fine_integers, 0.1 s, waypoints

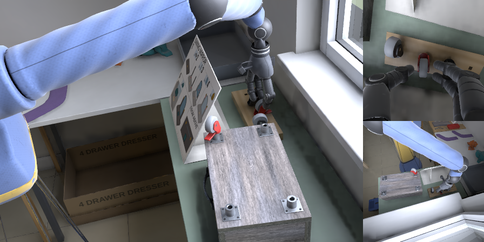R 938 -45 860, -1 0 -100, 11 99 0, 43, tips 0 -33 177, 15 32 178, -15 32 178. Camera 279 -1084 1657, 26 78 -57, 90 -41 -14
93772,-4520,85986,-1695,-31289,4,4255,0,-3314,17666,1517,3198,17830,-1517,3185,17836

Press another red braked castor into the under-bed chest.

93764,-4575,84566,-1461,-31302,-22,3147,0,-2821,17616,1517,2750,17780,-1517,2741,17786
